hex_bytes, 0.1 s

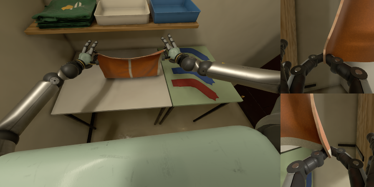R 170 424 605, -38 27 88, -9 -96 26, 0, tips 0 -4 142, 23 78 145, 0 7 148, -23 88 141. L -300 430 566, 24 28 93, -5 96 -28, 0, tips 0 3 142, 23 -78 145, 0 -7 147, -23 -78 145. Base. Head -6 59. Camera 1457, 0 86 52, 100 0 0

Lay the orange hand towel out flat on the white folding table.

8147B47C78427FF803FFF8008008008008008008008008008008008008138477C57BE7FB809FFF800800800800800800800800800800800800800800800800800
